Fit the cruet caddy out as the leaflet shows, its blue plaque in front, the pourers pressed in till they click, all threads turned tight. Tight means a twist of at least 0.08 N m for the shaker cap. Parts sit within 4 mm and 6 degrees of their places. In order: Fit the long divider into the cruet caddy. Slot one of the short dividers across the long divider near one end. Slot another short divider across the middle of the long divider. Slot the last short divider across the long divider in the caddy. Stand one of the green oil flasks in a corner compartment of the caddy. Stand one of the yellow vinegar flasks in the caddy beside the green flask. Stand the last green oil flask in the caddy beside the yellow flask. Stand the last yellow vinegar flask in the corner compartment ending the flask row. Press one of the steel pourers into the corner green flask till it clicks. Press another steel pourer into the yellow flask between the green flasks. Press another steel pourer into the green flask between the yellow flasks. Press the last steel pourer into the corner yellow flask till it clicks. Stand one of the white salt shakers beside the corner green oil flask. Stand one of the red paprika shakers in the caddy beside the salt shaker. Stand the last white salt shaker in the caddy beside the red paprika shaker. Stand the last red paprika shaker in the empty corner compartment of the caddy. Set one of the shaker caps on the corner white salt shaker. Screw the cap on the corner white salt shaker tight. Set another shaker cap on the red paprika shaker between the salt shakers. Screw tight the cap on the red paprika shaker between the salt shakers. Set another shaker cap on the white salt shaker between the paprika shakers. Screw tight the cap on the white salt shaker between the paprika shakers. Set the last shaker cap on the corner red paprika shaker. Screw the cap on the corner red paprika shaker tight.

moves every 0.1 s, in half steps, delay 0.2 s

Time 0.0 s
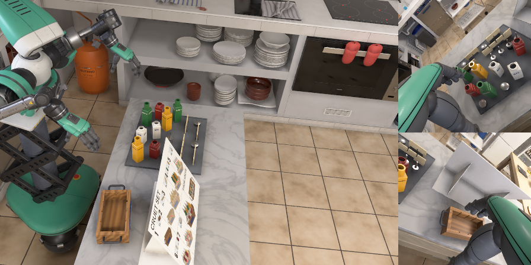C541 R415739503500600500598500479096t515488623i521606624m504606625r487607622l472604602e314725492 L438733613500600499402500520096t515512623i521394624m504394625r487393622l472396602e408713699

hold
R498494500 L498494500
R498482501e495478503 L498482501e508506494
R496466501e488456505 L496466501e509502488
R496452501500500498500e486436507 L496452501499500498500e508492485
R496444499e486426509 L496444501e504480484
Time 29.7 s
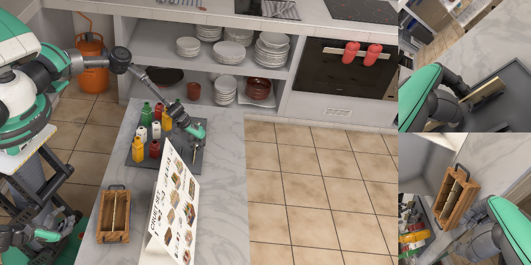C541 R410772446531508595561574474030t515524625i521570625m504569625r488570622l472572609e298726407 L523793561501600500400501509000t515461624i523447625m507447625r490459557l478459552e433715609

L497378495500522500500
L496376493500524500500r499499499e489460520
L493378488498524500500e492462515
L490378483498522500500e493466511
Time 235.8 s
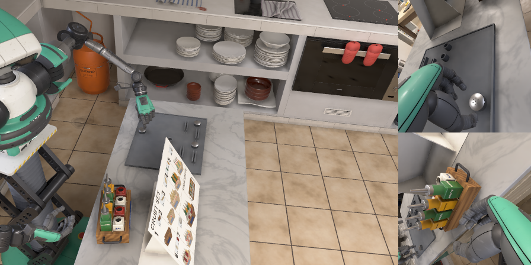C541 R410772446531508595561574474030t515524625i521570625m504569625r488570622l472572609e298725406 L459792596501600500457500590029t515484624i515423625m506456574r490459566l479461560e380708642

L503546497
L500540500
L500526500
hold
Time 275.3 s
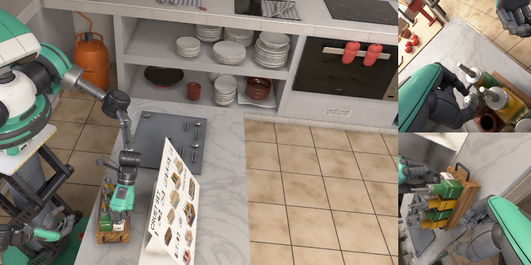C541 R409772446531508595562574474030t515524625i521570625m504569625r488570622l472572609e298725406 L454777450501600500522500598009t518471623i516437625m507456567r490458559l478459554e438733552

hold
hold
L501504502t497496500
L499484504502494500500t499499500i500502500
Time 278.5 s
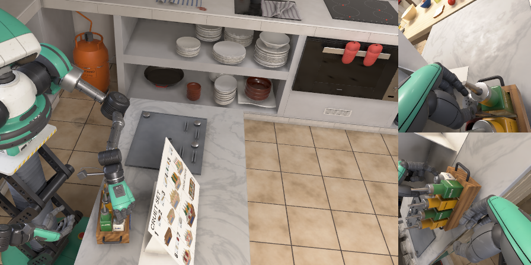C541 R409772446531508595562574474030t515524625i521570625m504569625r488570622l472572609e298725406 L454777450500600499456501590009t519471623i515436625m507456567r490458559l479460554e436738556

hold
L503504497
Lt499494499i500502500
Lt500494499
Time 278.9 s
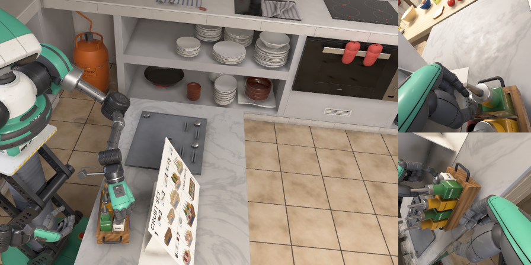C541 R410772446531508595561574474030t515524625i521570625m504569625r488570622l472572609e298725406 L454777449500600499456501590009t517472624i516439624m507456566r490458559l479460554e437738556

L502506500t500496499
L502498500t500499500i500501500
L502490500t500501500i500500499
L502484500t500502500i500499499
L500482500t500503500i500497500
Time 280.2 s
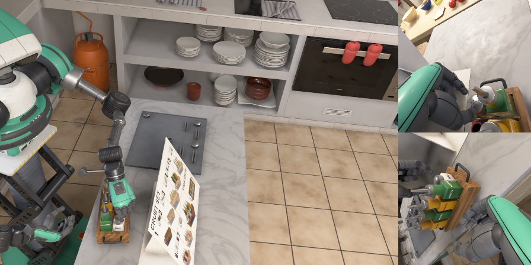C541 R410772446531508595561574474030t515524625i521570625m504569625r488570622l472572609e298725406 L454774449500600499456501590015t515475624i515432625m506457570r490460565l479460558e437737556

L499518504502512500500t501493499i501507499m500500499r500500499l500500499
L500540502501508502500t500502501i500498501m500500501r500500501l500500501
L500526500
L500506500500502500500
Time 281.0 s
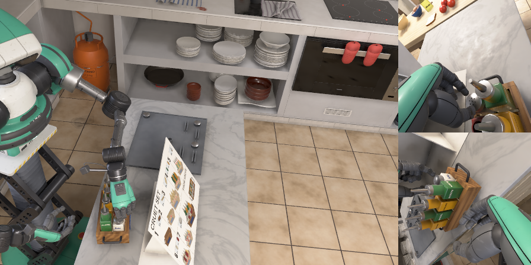C541 R410772446531508595561574474030t515524625i521570625m504569625r488570622l472572609e298725406 L454775450500600501466499594010t515472625i516435626m506457574r490459566l478461560e437737556

L502510500498486500500
L500506502500478500500i499500500
L502506500500476500500
L500506500502476500500
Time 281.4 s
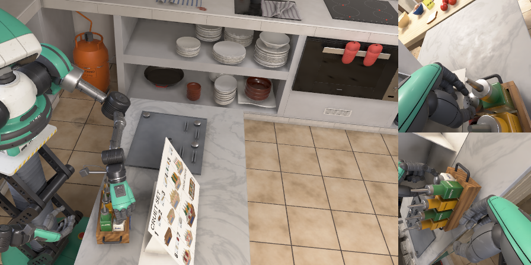C541 R410772446531508595561574474030t515524625i521570625m504569625r488570622l472572609e298725406 L454777450500600500462500592011t515472625i516435626m506457574r490459566l478461560e437738557

L500504500500476500500i499500499
L500504500500476500500
L500504500500476500500e498500493
L500504500502476500500t503499500
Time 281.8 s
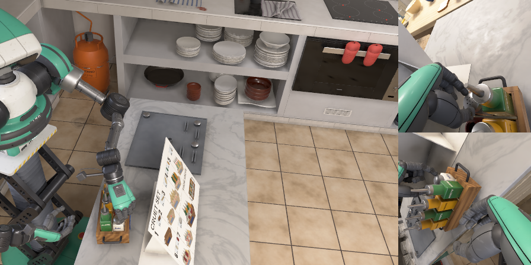C541 R410772446531508595561574474030t515524625i521570625m504569625r488570622l472572609e298725406 L454777450500600500448500585012t513472625i515435626m506457574r490459566l478461560e436739555

L498504500500476500500
L498504500500482500500
Lt504498499
hold
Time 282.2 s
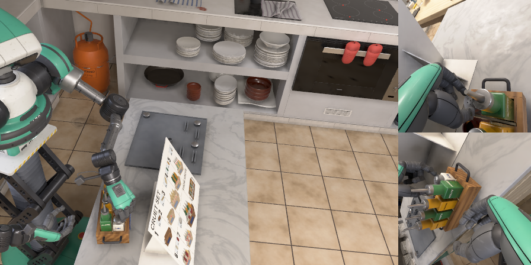C541 R410772446531508595561574474030t515524625i521570625m504569625r488570622l472572609e298725406 L454777450500600500435500576011t513472624i515435625m506457574r490459566l478461560e435739554

Li500500501
Lt501497500i500502500r500500499l501500499
Lt501494499i501506498m500500498r500500497l501500498
Lm500500497l501500497
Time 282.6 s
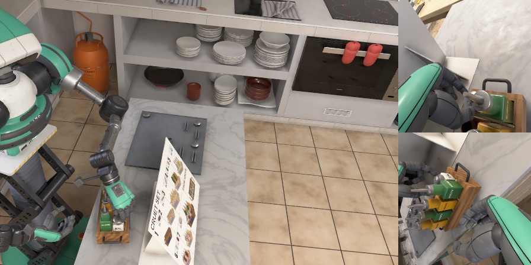C541 R410772446531508595561574474030t515524625i521570625m504569625r488570622l472572609e298725406 L454777450500600500432500573011t515471624i515434625m506457574r490459566l478461560e435739553

L500502500t501496499i501504499m500500498l500500499
L500490500t501499500i500500501m500500501r500500501l500500501
L500480500t500501500i499498501m500500502r500500502
L500480500t500502500i499497500
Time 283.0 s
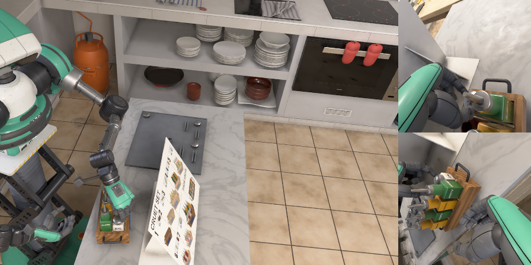C541 R410772446531508595561574474030t515524625i521569625m504569625r488570622l472572609e298725406 L454777450500600500432500573009t514470624i515436625m506457571r490459564l479461558e435739553

Lt500503500i500497500m500500501l500500501
Lm500500501
Lt501502501
hold
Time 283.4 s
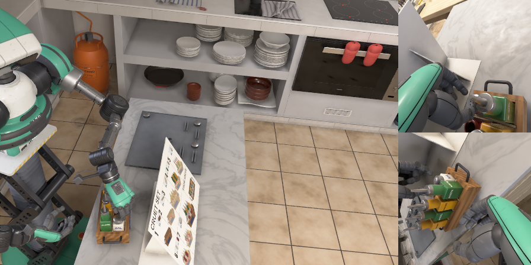C541 R410772446531508595561574474030t515524625i521570625m504569625r488570622l472572609e298725406 L454774450500600500432500573012t514472624i515433625m506457574r490459566l479461559e435738553

L500476500500498500500
L500436500
L501400502500498500500
L503386505500498500500e520450486
L506382510500498500500e520446486
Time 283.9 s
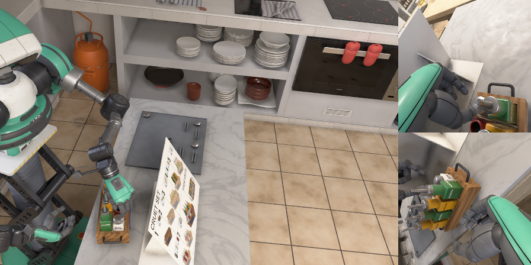C541 R410772446531508595561574474030t515524625i521570625m504569625r488570622l472572609e298725406 L454766450500600500431500573014t515474625i515433625m506457574r490459566l479461559e436737552

L509380514502496500500e519442490
L513384524502496500500t500506500i500494500
L519388533t500510500i500490500
L529400552500496500500e520442527
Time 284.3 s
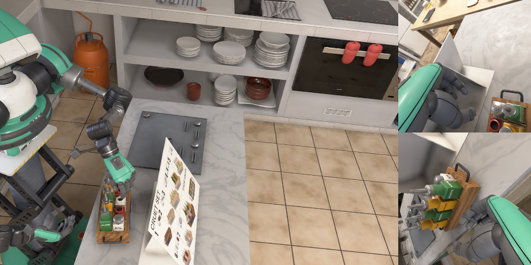C541 R410772446531508595561574474030t515524625i521570625m504569625r488570622l472572609e298725406 L455743452500600500430500571014t515474625i515433625m506457574r490459566l479461559e440727550

L539416569e522442553
L549444588500496500500
L555476597
L557500604502496500500
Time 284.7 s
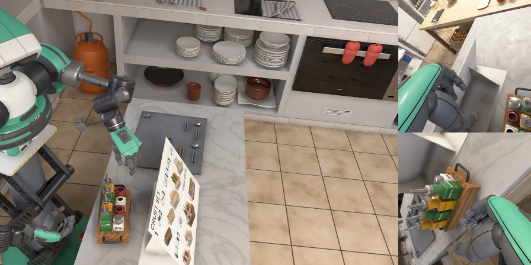C541 R410772446531508595561574474030t515524625i521570625m504569625r488570622l472572609e298725406 L461724463500600500428500570028t515483625i515423625m506457574r490459566l479461559e444715555

L557514604
L558520602502496500500
L556522602
L557522604500496502500
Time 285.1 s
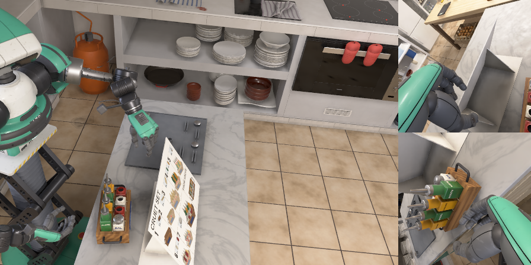C541 R410772446531508595561574474030t515524625i521570625m504569625r488570622l472572609e298725406 L473724484500600500427500568028t515483625i515423625m506457574r490459566l479461559e445717572

L557522604500496502500
L557522604500496500500
L555522604
L557522604500496500500
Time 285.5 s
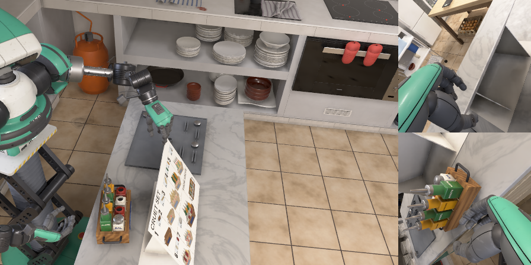C541 R410772446531508595561574474030t515524625i521570625m504569625r488570622l472572609e298725406 L484729504499600500425500566028t515483625i515423625m506457574r490459566l479461559e441721589

L558522602
L558522602502496500500
L556522602502496500500
L557520604
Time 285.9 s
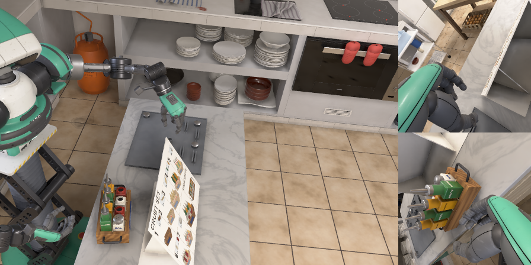C541 R410772446531508595561574474030t515524625i521570625m504569625r488570622l472572609e298725406 L496733525500600500424500564028t515483625i515423625m506457574r490459566l479461559e436722602

L555522604500496500500
L557524604
L556528602500496500500
L553538597
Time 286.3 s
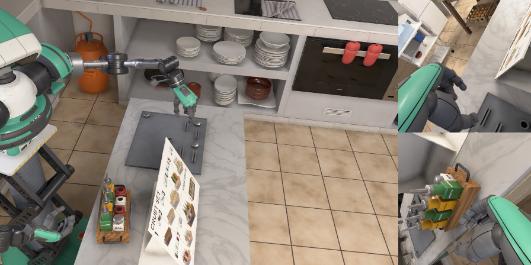C541 R410772446531508595561574474030t515524625i521570625m504569625r488570622l472572609e298725406 L508737546499600500422499562028t515483625i515423625m506457574r490459566l479461559e431721611

L549556588500496500500
L541576576
L534592564500496498500
L525604549
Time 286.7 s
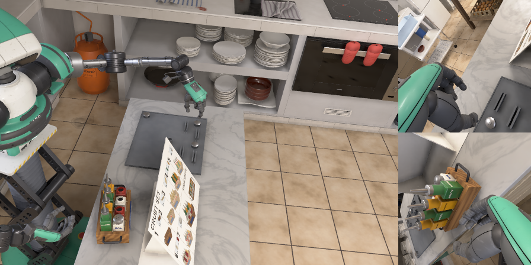C541 R410772446531508595561574474030t515524625i521570625m504569625r488570622l472572609e298725406 L518746565499600500420499561028t515483625i515423625m506457574r490459566l479461559e428722614

L520610536500496498500e492524500
L513616524500496500500
L508618516
L504614509500496500500
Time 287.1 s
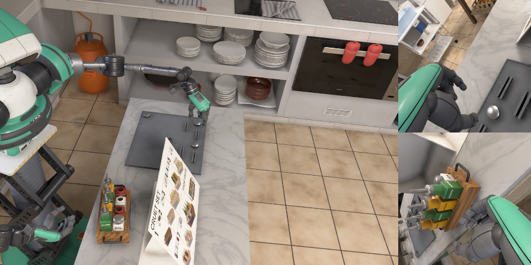C541 R410772446531508595561574474030t515524625i521570625m504569625r488570622l472572609e298725406 L523767574500600500419500559028t515483625i515423625m506457574r490459566l479461559e426726614

L501604504
L500574502
L500536500
hold
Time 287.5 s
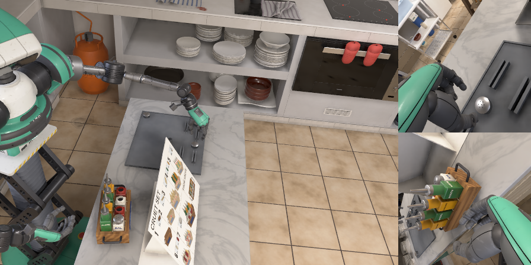C541 R410772446531508595561574474030t515524625i521570625m504569625r488570622l472572609e298725406 L524789576499600500418499557028t515483625i515423625m506457574r490459566l479461559e425733611

hold
hold
hold
L498518501500498500500
L494536501
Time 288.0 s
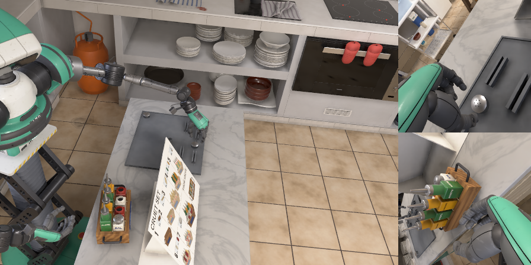C541 R410772446531508595561574474030t515524625i521570625m504569625r488570622l472572609e298725406 L524792576499600500418500557028t515483625i515423625m506457574r490459566l479461559e425735610

L494546501500498500500
L498540500
L500526500
hold
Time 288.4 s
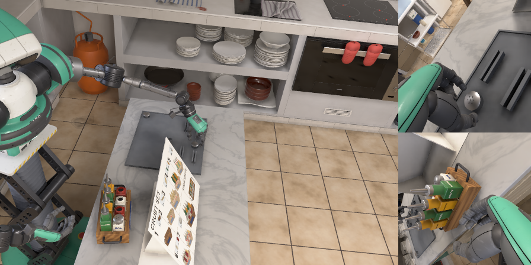C541 R410772446531508595561574474030t515524625i521570625m504569625r488570622l472572609e298725406 L524798576500600500417500556028t515483625i515423625m506457574r490459566l479461559e424737610

hold
Lt500495500i499502500
Lt500493500i499504500
Li500504500
Lt500495500i500505500
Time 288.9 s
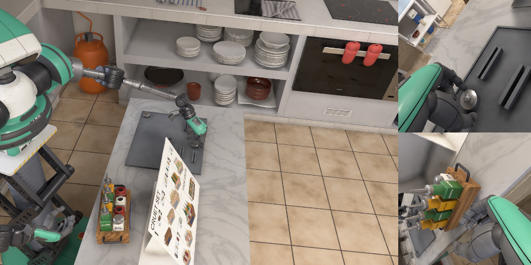C541 R410772446531508595561574474030t515524625i521569625m504569625r488570622l472572609e298725406 L524801576500600500417500556026t515481625i515424625m506457574r490459566l479461559e424738608

Lt500496500i500505500
Lt500496500i500505500
Lt500499500i500501500
Lt500494499i501506499m500500499r500500499l500500499
Lt501489497i502511497m500500497r500500497l501500497
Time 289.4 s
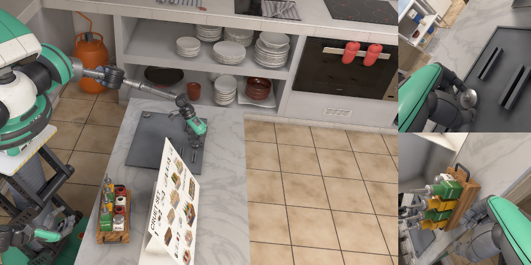C541 R410772446531508595561574474030t515524625i521570625m504569625r488570622l472572609e298725406 L524801576500600500417500556017t515475625i515429626m506457574r490459566l479461559e424738608

Lt501486496i502514497
Lm500500497r500500497l501499497
Lt501486496i501514497m500500497r500500497l501500498
Lm500500497l500500498
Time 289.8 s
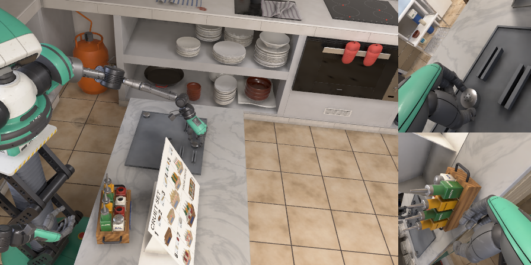C541 R410772446531508595561574474030t515524625i521570625m504569625r488570622l472572609e298725406 L524801576500600500417500556015t515474624i516430625m506457571r490460563l479461557e424738609

Lm500500497r500500497l500500498
hold
Lt501487497m500500497r500499497l500499498
L500480500
L500444500m500500497l500499498
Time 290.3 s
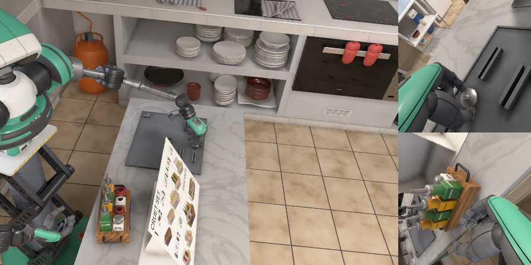C541 R410772446531508595561574474030t515524625i521570625m504569625r488570622l472572609e298725406 L524801576500600500417500556015t515473624i515430625m507457567r490460559l479460554e424738609

L500408498m500499498r499499498
L497390495500502500500e502458527
L496384493500504500500
L494382490
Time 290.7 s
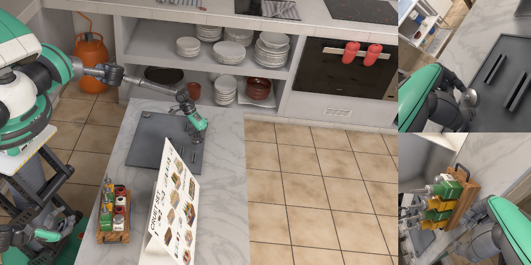C541 R410772446531508595561574474030t515524625i521570625m504569625r488570622l472572609e298725406 L524791576500600500417500556015t515474624i515430625m507456564r490459557l478459552e424735611

L490384483500504502500
L487384478
L483388469500504500500
L478392462
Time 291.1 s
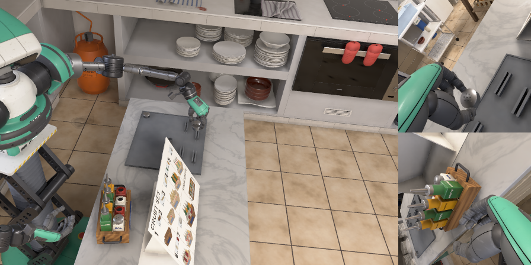C541 R410772446531508595561574474030t515524625i521570625m504569625r488570622l472572609e298725406 L522768574500600500418500558015t515474624i515430625m507456563r490458556l478459551e425727615

L471400450500504502500
L462410437
L454428425
L446446415500502500500e513488491
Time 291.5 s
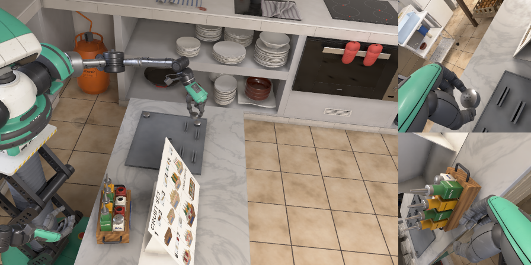C541 R410772446531508595561574474030t515524625i521570625m504569625r488570622l472572609e298725406 L518747566500600500420500560015t515474624i515430625m507456563r490458556l478459551e426722616

L444462408500504500500e513494487
L441470404e517498481
L439474401500504502500
L439476401
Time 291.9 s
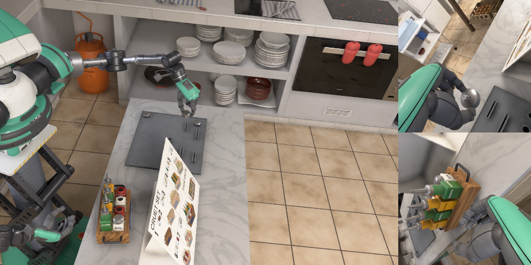C541 R410772446531508595561574474030t515524625i521570625m504569625r488570622l472572609e298725406 L508735550500600500421500561015t515474624i515430625m507456563r490458556l478459551e429720614

L439476401498504500500
L441474404498504500500
L441474404
L439474403500504502500
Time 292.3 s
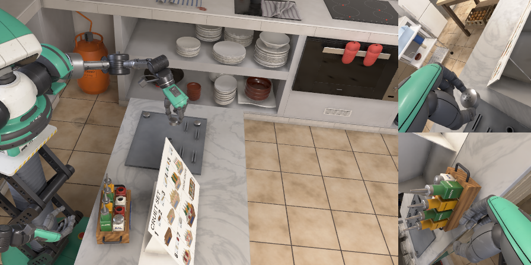C541 R410772446531508595561574474030t515524625i521570625m504569625r488570622l472572609e298725406 L495730530500600500422500563015t515474624i515430625m507456563r490458556l478459551e433720607

L439476401
L439476403500504500500
L439474403
L439474403500504500500e525478424
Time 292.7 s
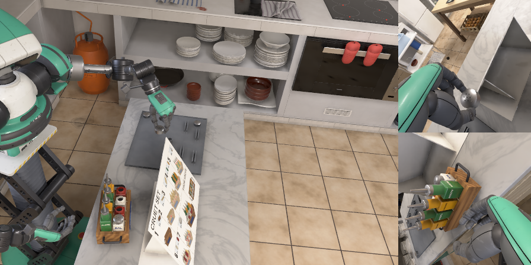C541 R410772446531508595561574474030t515524625i521570625m504569625r488570622l472572609e298725406 L483725511499600500424499565015t515474624i515430625m507456563r490458556l478459551e439720595

L441476402
L441478404498504500500
L439492403
L440514405
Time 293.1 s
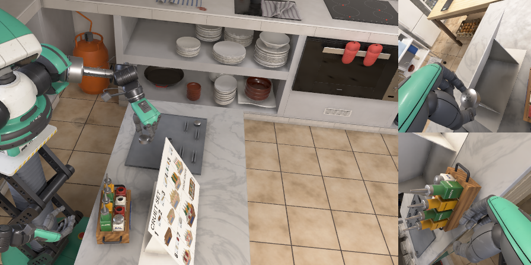C541 R410772446531508595561574474030t515524625i521570625m504569625r488570622l472572609e298725406 L471720492499600500425499566015t515474624i515430625m507456563r490458556l478459551e444717580

L448544416500502500500
L457572432500504500500
L467594449498504501500
L476604463498504501500
